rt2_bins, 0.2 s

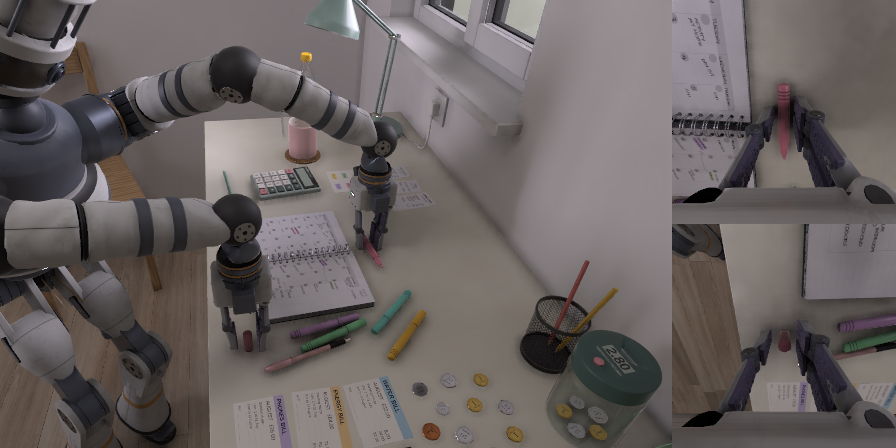R 477 38 31, 0 0 -100, 70 71 0, 32. L 507 388 18, 0 0 -100, 63 78 0, 24. Camera 847 -333 635, -41 70 -59, 85 53 4

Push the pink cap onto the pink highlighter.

0 128 128 128 128 128 128 255 128 128 128 128 128 128 255
